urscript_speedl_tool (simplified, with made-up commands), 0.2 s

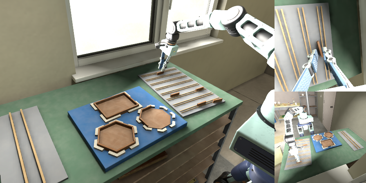R 184 555 1138, -14 97 20, -57 -24 79, 17. Base. Camera 620, 2 55 83, 100 -4 0

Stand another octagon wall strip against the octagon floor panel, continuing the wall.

speedl(in_tool([-0.004, -0.002, 0.060, 0.00, 0.00, 0.00]), a=5)
rq_move(224)
set_base([0.000, 0.000, 0.00])
